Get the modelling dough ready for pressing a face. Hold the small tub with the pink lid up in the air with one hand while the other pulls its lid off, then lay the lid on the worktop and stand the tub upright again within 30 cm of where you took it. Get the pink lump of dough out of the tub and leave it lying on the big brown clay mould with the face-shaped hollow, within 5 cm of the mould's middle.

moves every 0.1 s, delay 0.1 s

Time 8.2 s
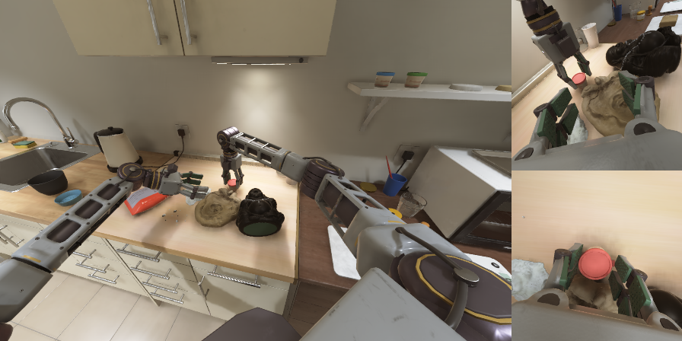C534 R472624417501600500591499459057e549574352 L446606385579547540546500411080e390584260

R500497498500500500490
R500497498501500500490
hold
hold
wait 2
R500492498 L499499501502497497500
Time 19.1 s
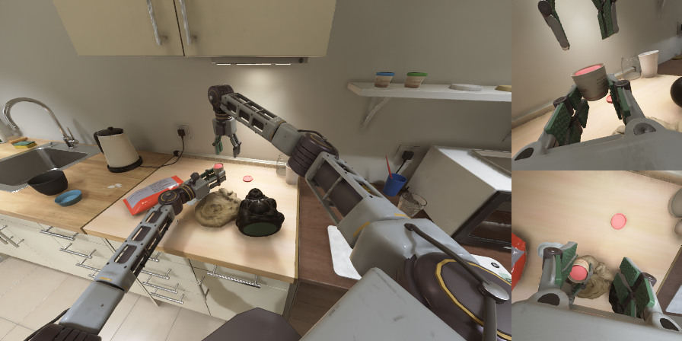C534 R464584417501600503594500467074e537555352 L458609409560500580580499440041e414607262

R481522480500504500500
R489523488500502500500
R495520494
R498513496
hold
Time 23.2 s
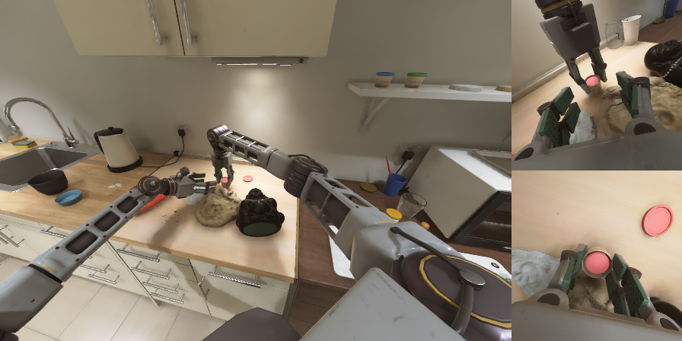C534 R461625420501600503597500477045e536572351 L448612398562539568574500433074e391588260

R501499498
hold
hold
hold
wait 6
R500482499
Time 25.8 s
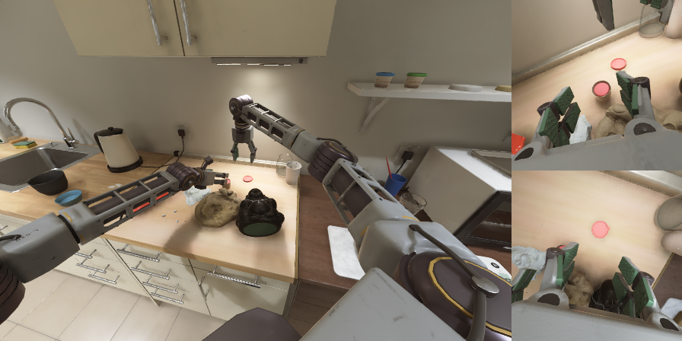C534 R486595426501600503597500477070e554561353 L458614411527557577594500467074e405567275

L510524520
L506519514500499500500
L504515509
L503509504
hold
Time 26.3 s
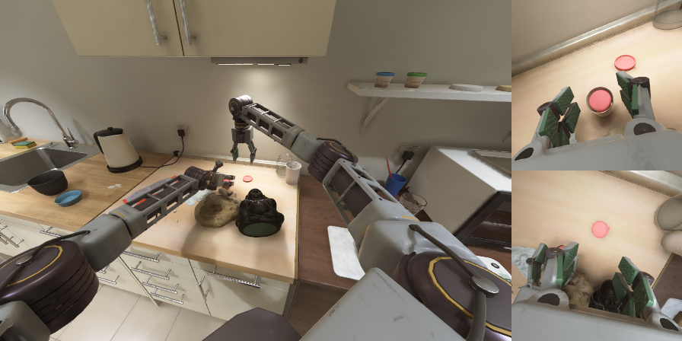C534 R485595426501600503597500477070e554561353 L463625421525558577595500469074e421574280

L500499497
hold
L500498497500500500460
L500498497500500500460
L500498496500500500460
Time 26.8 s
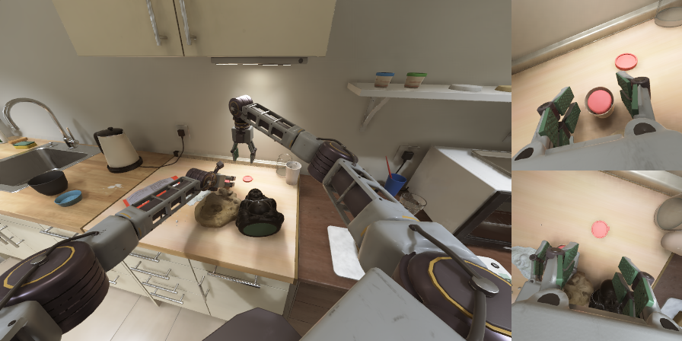C534 R485595426501600503597500477070e554561353 L463626421525558577595500469069e422574280

L500498496500500500460
L500497496500500500460
L500497496500500499490
L500497496500500500490
L500497496500500500490
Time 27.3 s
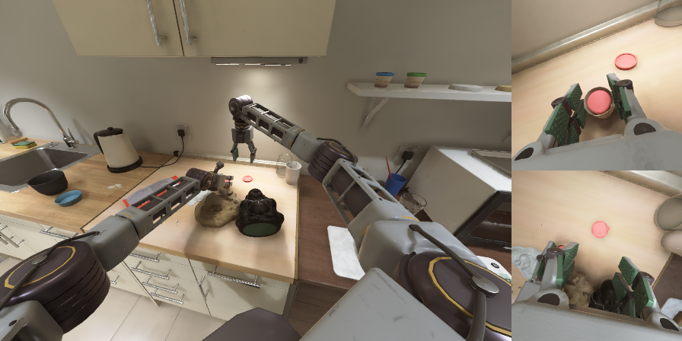C534 R485595426501600503597500477070e554561353 L463626421526558577595499469045e422574280

hold
hold
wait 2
L500498497
hold
hold
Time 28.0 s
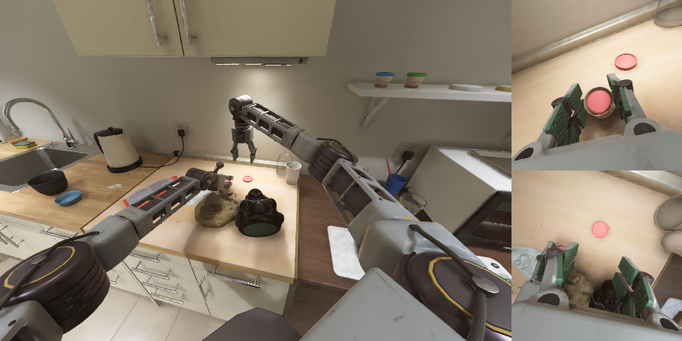C534 R485595426501600503597500477070e554561353 L463626421526558577595499469045e422574280

hold
hold
L500497496
L500496495
hold
L500496496501500500500
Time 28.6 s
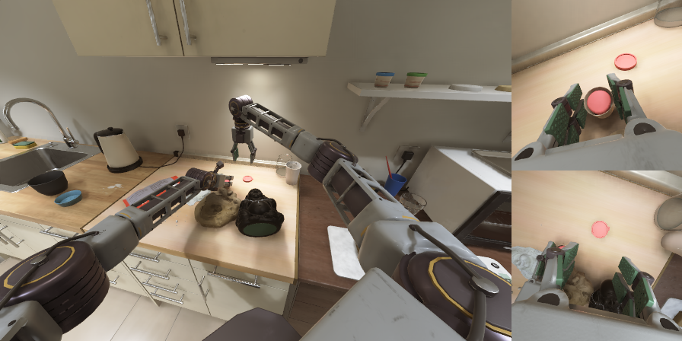C534 R485595426501600503597500477070e554561353 L463626421526558577595499469045e422574280

hold
hold
L499486496
L498475496
L497466496503500496500
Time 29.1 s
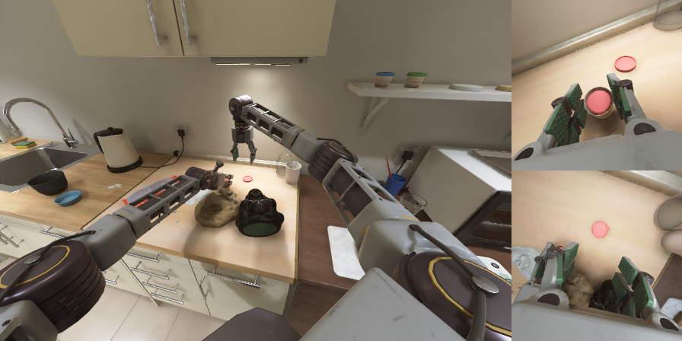C534 R485596426501600503597500477070e554561353 L462621421526558578595500469045e419571280

L496465495506501492500
L494466495509502488500
L493470493510503486500
L493475491511503484500
L493477489510504484500
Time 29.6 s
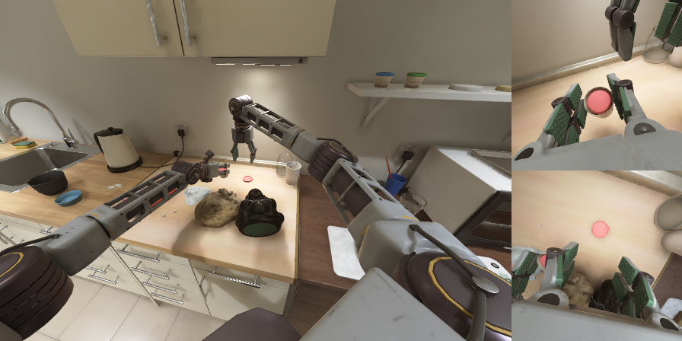C534 R485595426501600503597500477070e554561353 L460606419539539584592484465045e407573274

L493480485509504484500
L493483482509504484500
L494486479508505484500
L495489476508506483500
L496491472507506483500
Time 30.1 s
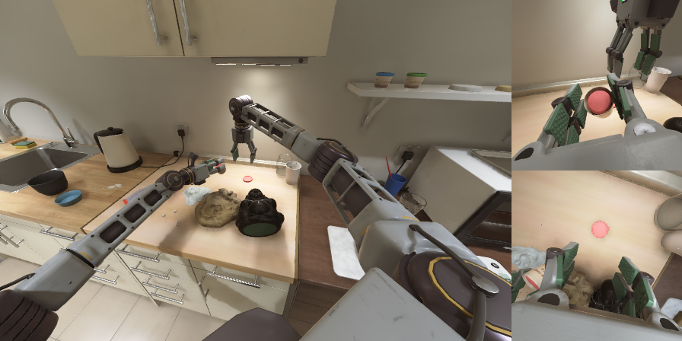C534 R486595426501600503597500477070e554561353 L456598411553514584581464454045e401592264

L497494468507506483500
L499495464506507483500
L501498461506508483500
L502499457506508484500
L504501455505508485500
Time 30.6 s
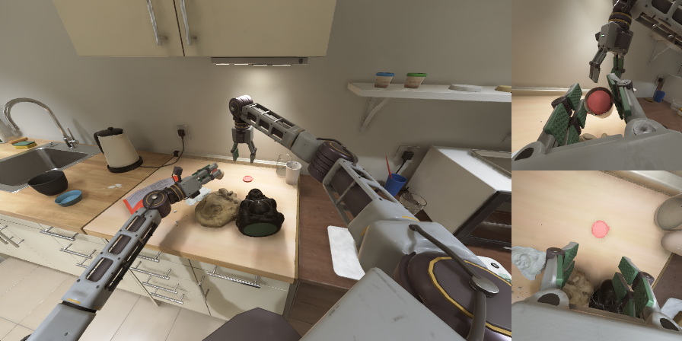C534 R486595426501600503597500477070e554561353 L455596393563489577562448442045e404615249

L505502459504507487500
L506502468503506490500
L504501481
hold
L502499498500501499500
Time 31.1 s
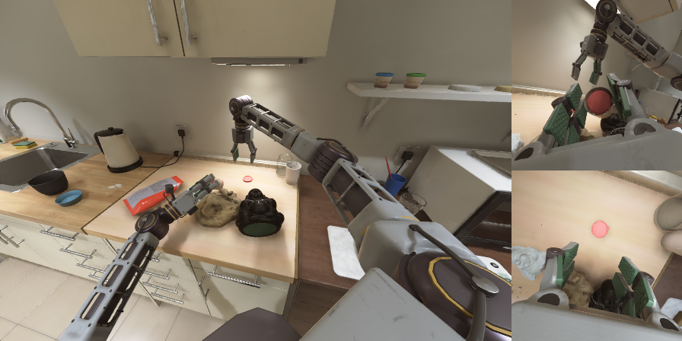C534 R486595426501600503597500477070e554561354 L457597380566477572550443435045e407624239

hold
hold
L500498498487505486500
L499498498475509472500
L499497498469511466500
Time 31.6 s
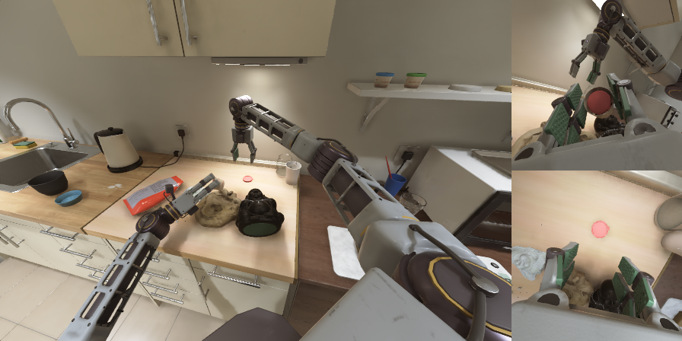C534 R486595426501600503597500477070e554561353 L457597380566476571532423445045e405623239

L500498498468511465500
L499497499467512465500
L500498499468512465500
L499498498467512465500
L500498498466512464500
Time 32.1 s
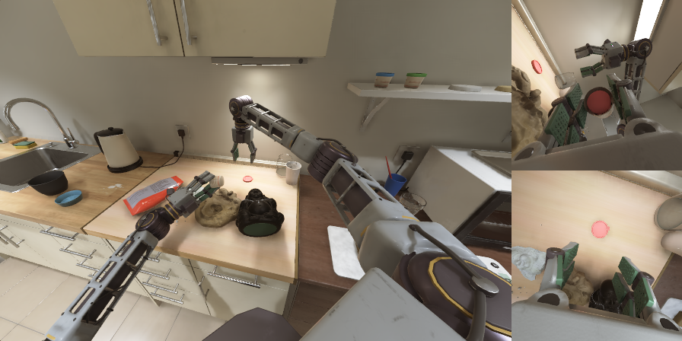C534 R486596426501600503597500477070e554561353 L458598380566476571466406500045e398617240

L499497498466512463500
L500497498466512463500
L499498499468511466500
L500497499472510470500
L499498498478508475500
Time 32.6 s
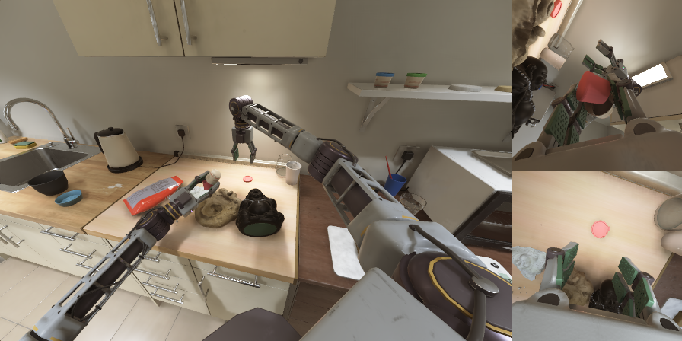C534 R486595426501600503597500477070e554561353 L457597380566477572426460555045e391611242

L500498498483507481500
L500498498489505488500
L500498498495502495500
hold
hold
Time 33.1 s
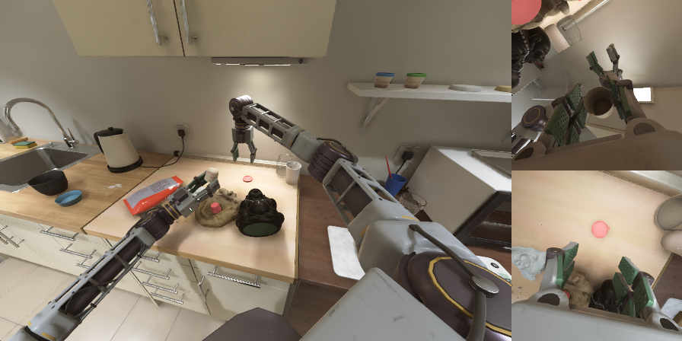C534 R486595426501600503597500477070e554561353 L457597380566477571425486565045e389609242

hold
hold
L499499499
L499499500
L500499500
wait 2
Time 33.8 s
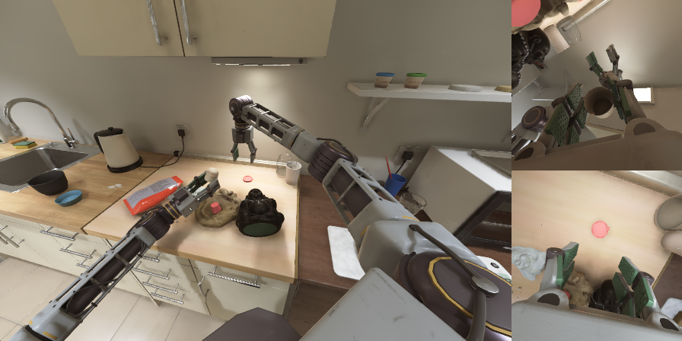C534 R486596426501600503597500477070e554561353 L457598380566477571425486565045e390609242

hold
L499498498513495513500
L499499498526491528500
L500499498532489534500
L500498499532488534500
L500499498532488534500
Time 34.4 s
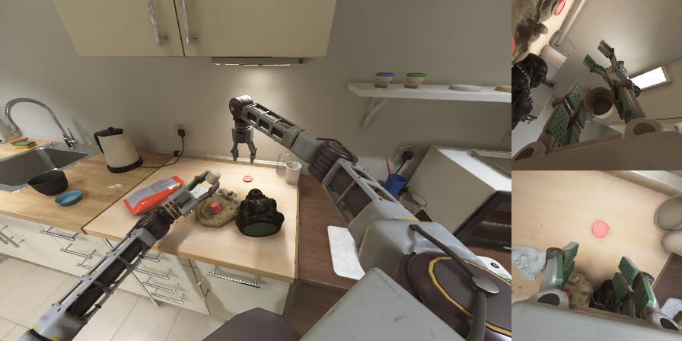C534 R486595426501600503597500477070e554561353 L457598380566477571434438541045e394613241

L500499498532489534500
L500499498532489534500
L500499498532488534500
L500498498532488534500
L500499498531489534500
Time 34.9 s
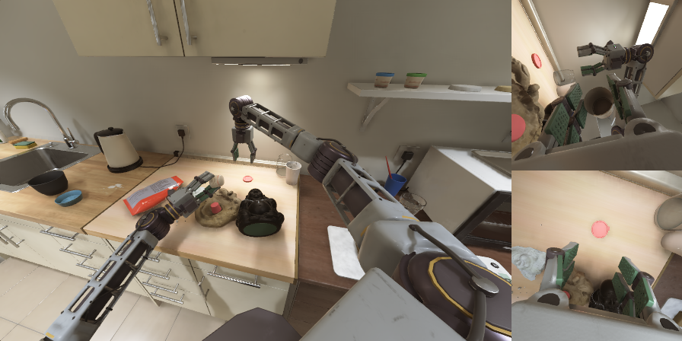C534 R486595426501600503597500477070e554561353 L457598380566476571485403482045e401620240

L500499499531489534500
L500499499532489534500
L500498498532489533500
L499498500529489532500
L496499512518491525500
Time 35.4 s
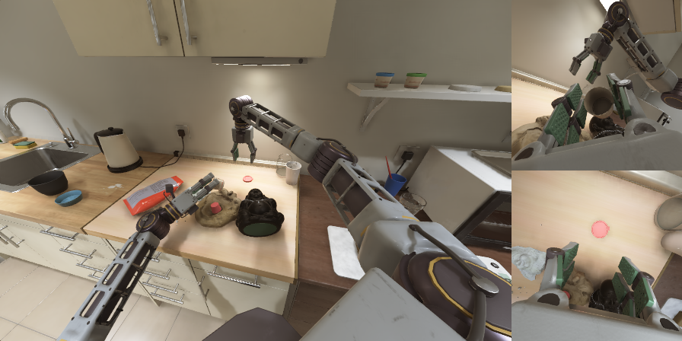C534 R486596426501600503597500477070e554561353 L457598380566476571547439436045e408624240

L491499527505493517500
L488499537497493514500
L488501540494491514500
L489502539493491515500
L491503536492491516500
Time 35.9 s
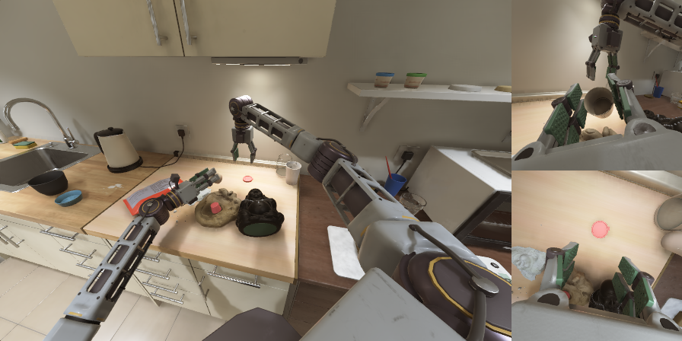C534 R486596426501600503597500477070e554561353 L453599397561493579571461441045e404611253

L493504533491491516500
L494506530491492515500
L496508526491492515500
L497510523490492516500
L498511520489493516500
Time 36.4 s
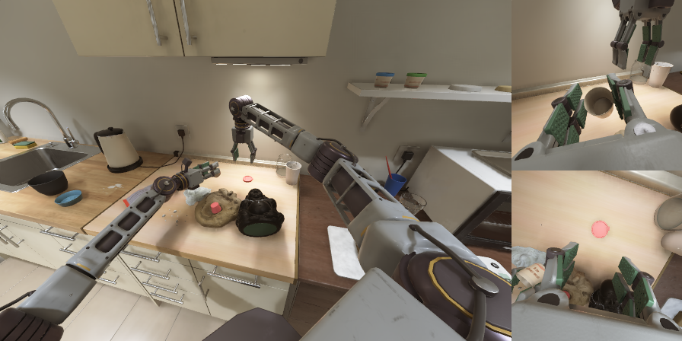C534 R486596426501600503597500477070e554561353 L451604414548521585587477457045e401587267

L499512516489494515500
L499515513488494514500
L500518510488494514500
L501518506488495513500
L501519503489495511500
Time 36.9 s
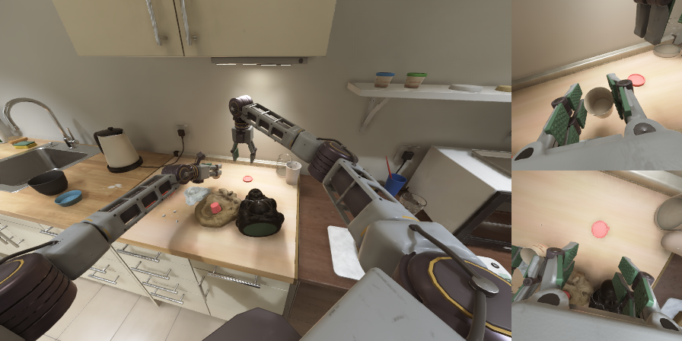C534 R486595426501600503597500477070e554561353 L450613423531548582595494468045e414572278

L501521501493497507500
L502523499497499503500
L501520497
L501513496500499500522
L500506495
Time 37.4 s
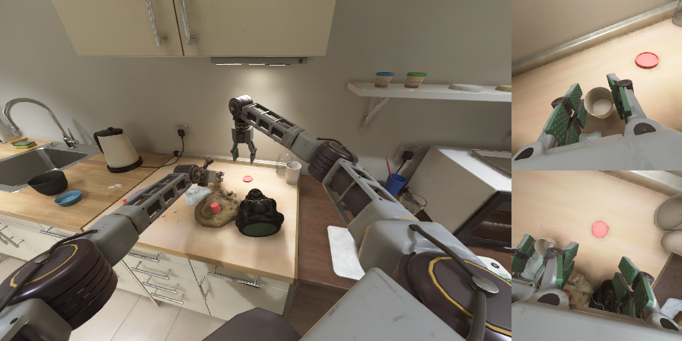C534 R485596426501600503597500477070e554561353 L451625426524558578596499471045e426574281

hold
hold
hold
L500497495
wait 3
L500483494
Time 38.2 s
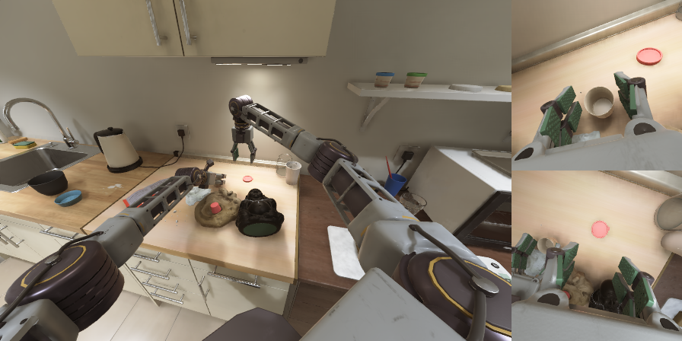C534 R485595426501600503597500477070e554561353 L451626426523558578596499472068e427575281

L499469492
L497456490
L498451490
L499448492
L500451493
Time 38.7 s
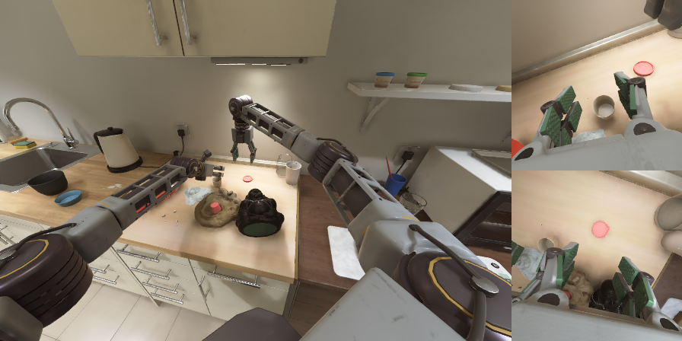C534 R485595426501600503597500477070e554561353 L450609423523558578596500472068e414564279

L499460493
L499469494
L499482496
L500492497
hold
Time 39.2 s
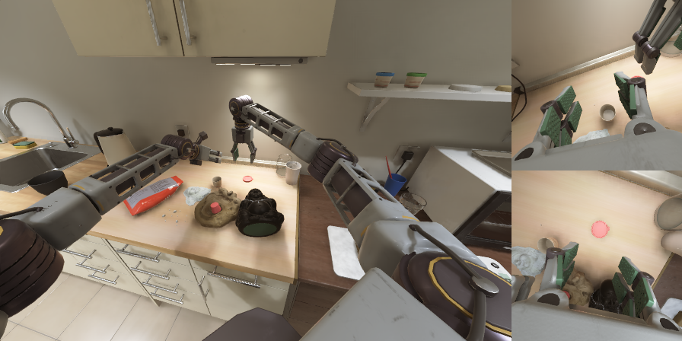C534 R486595426501600503597500477070e554561353 L450593422523558578596499472068e411558278

hold
hold
hold
L500498496
hold
hold
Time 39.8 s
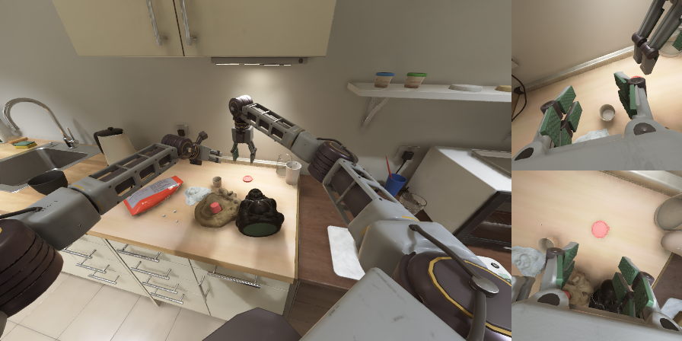C534 R485595426501600503597500477070e554561353 L450594422523558578596499472068e411558278

hold
hold
hold
hold
hold
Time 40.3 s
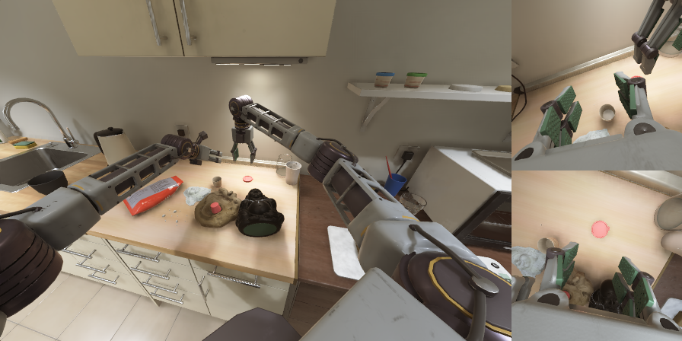C534 R486595426501600503597500477070e554561353 L450594422523558578596499472068e411558278

hold
hold
hold
hold
hold
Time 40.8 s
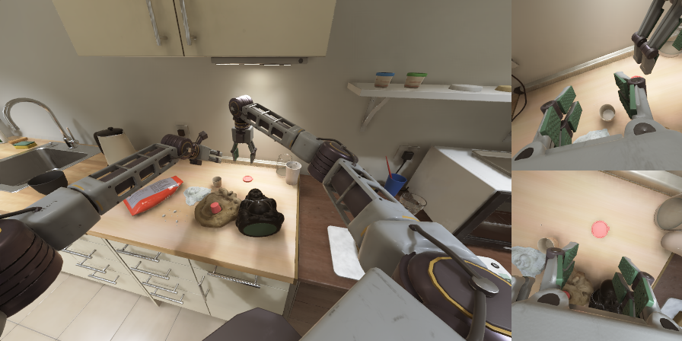C534 R486595426501600503597500477070e554561353 L450594422523558578596499472068e411558278

done
